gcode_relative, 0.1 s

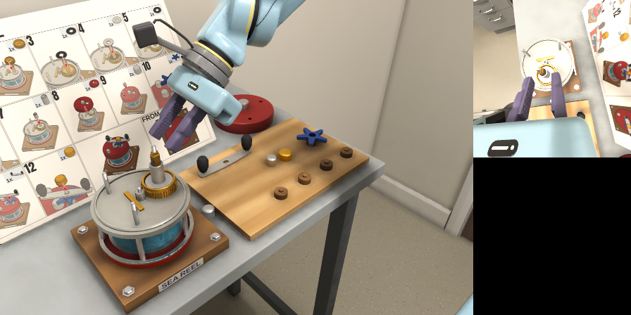R 545 302 163, 2 76 -65, 100 -2 1, 28. Camera 137 515 449, 62 -52 -59, -65 -76 -1

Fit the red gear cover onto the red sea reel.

G91 G1 X10.4 Y-17.6 Z-5.8 A-3.1 B-0.5 C4.7 S34.7
